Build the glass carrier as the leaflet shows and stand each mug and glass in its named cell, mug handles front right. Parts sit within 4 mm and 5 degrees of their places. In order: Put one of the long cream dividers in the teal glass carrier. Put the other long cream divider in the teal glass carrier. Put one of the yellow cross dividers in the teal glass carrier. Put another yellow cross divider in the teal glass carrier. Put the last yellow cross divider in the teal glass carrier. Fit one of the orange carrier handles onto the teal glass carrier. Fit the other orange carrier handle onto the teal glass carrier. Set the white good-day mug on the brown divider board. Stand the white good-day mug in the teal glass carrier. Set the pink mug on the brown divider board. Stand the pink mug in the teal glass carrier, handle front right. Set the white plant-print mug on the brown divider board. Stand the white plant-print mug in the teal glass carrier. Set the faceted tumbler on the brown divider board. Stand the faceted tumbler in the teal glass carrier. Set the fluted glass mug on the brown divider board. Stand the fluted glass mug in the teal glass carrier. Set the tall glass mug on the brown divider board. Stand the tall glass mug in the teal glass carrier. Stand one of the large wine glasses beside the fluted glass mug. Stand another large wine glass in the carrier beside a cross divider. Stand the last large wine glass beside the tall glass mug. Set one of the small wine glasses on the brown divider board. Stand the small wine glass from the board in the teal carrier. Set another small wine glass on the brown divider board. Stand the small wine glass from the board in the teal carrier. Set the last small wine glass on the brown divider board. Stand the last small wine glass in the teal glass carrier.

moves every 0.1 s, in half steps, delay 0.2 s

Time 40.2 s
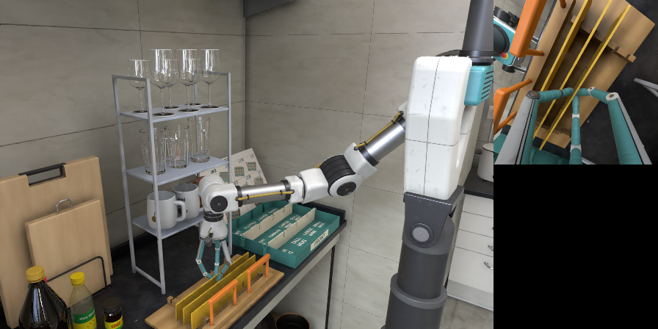C518 R479668493500600500418500557004t500488700i505503701m494504700e570585496

Rt500534484i460477474m539478475
Rt500536482i457475470m542476471
Ri458475471m541476472
hold
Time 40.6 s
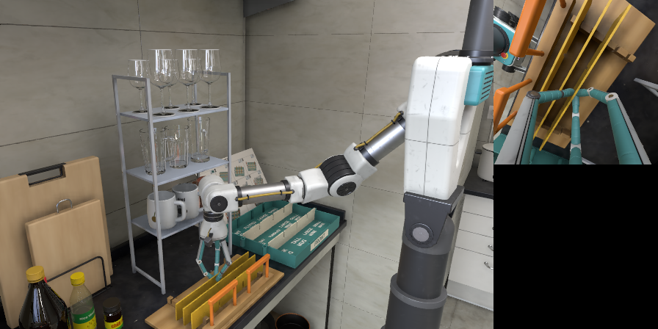C518 R479668493500600500418500557000t500492698i503503699m496503699e570585496

Rt500533484
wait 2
R501480498
R501458498
R502424501500498500500
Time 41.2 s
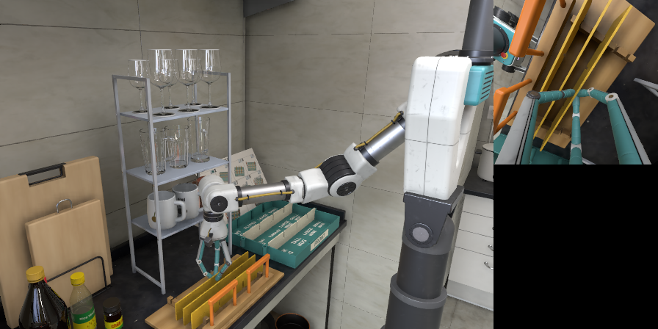C518 R479668493500600500418500557000t500493698i503503699m496503699e570585497

R509404510500496500500
R526410539500486500500
R543432570498474500500e536504574
R560458599498464499500e552506590
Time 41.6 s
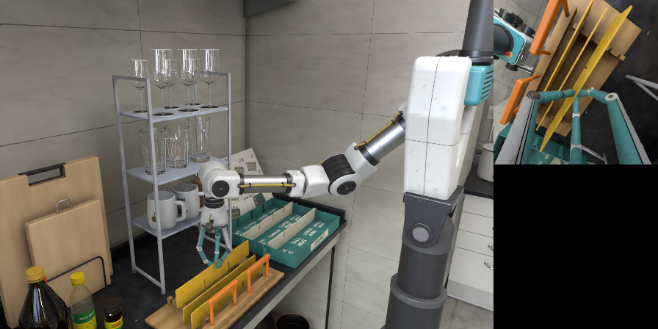C518 R481653495499600500416500555000t500493698i503503699m496503699e573585501

R566470608498460500500e559502595
R569476611498460500500
R569478609498460500500
R569478609498460499500
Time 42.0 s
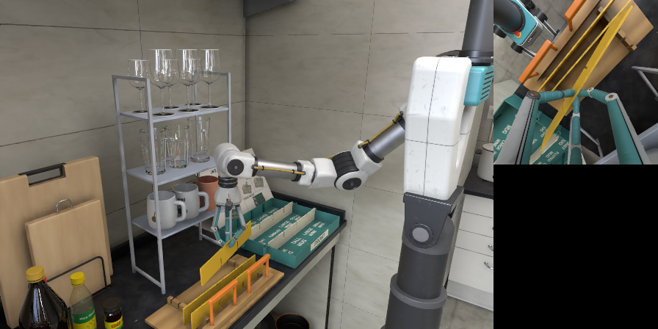C518 R492647513499600499406499535000t500493697i503503699m496503699e583587517

R567478610498460499500
R567478610498460500500
R567482610498460500500
R569484609498460500500
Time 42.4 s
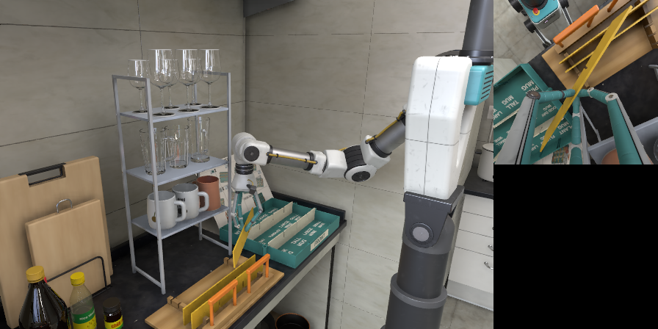C518 R505644536499600497400499507000t500493697i503503699m496503699e595585531

R569488609498460500500
R569490609498460500500
R567494610498460500500
R567498612500460500500
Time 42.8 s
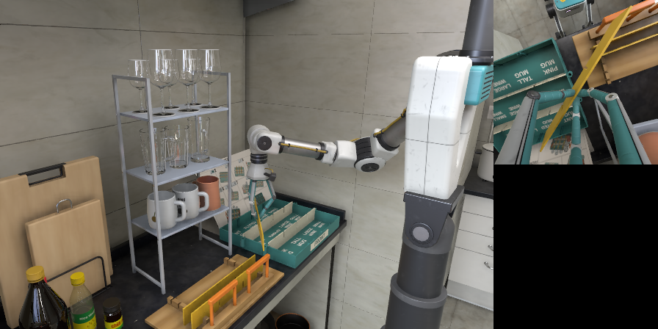C518 R517642556499600495402499483000t500493697i503503699m496503699e607580543

R567502612500460502500
R569504609499460502500
R569508609499460502500
R569510609498460500500
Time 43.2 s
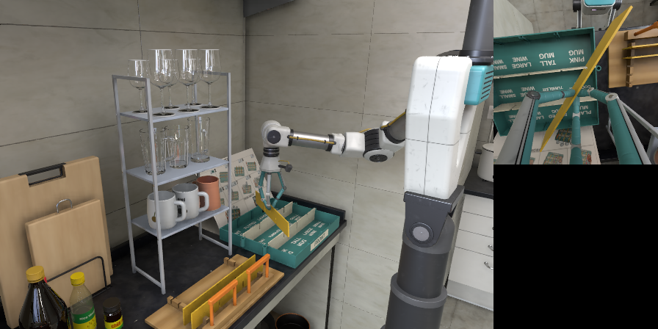C518 R527643573500600495408498462000t500493697i503503699m496503699e616574551

R567510610500460502500
R567510610500460502500
R569512609500460502500
R569512609498458500500
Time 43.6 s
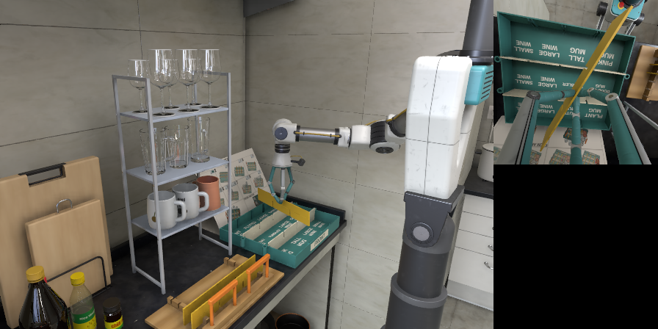C518 R541646596500600493422496438000t500493697i503503699m496503699e622568557

R566514608498460500500
R559522593500464502500
R548530575500472502500
R531534546502482501500
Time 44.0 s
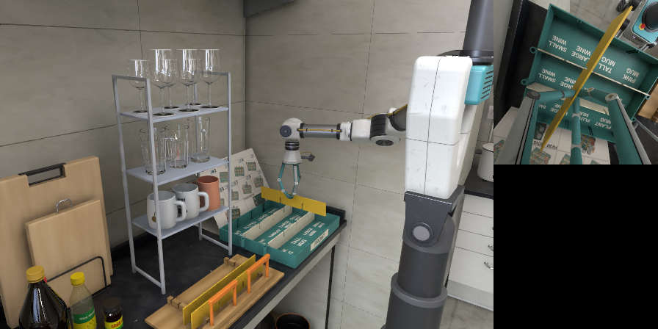C518 R551649612501600492436494423000t500493697i503503699m496503699e621563560

R515532519
R502520501
hold
hold
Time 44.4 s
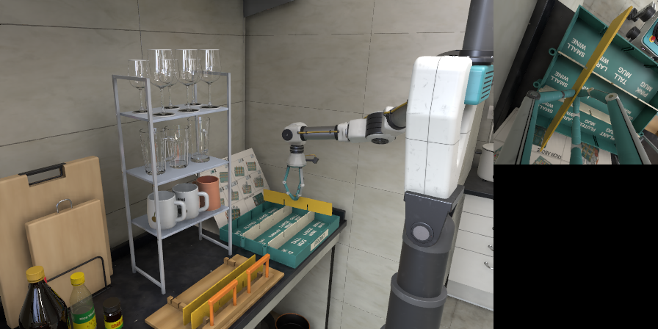C518 R555655619501600492443494418000t500493697i503503699m496503699e618563559

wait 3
R501494496
R501494494
hold
hold
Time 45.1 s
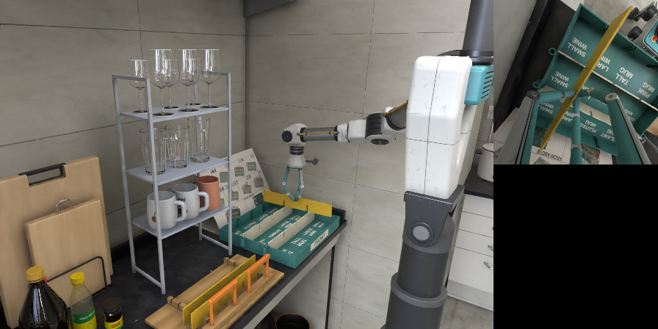C518 R555655619501600493442495418000t500493697i503503699m496503699e618563559

hold
R503496495496498501500
R503498493494498501500
hold
hold
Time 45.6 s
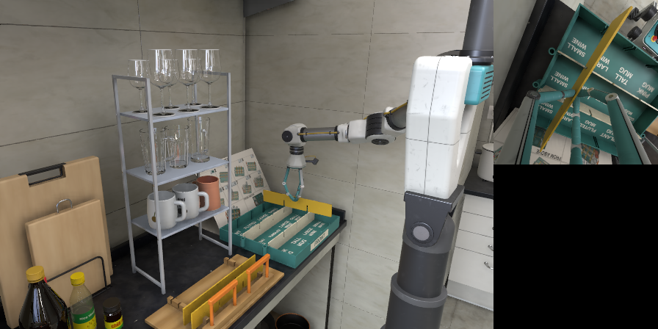C518 R555655618501600491443494418000t500493697i503503699m496503699e617563559

R501500496
R501508496
R501514496
R501516496
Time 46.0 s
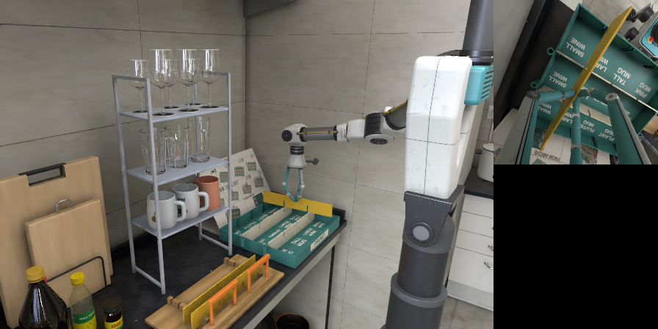C518 R555656618501599490443492418000t500493697i503503699m496503699e616563559

R501516496
R501516496
R499510496
R498504499
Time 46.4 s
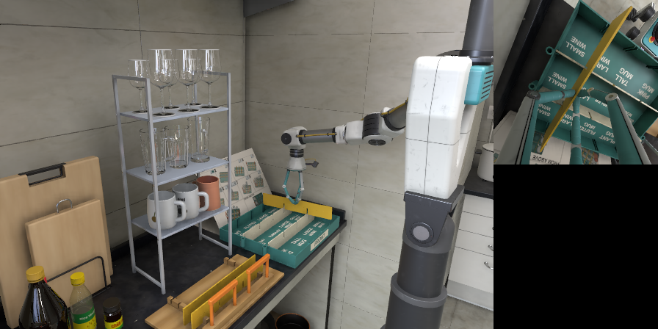C518 R555659618501599490443492418000t500493697i503503699m496503699e614564558

R498502499
R501506498
R503510495500500502500
R503512495503500503500
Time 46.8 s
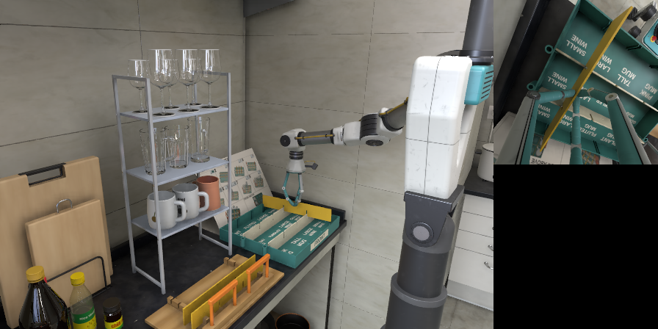C518 R555662618501599490443492418000t500493697i503503699m497503699e612564557

R503518493503500505500
R503522493505500505500
R503526495503500505500
R505530495503500503500
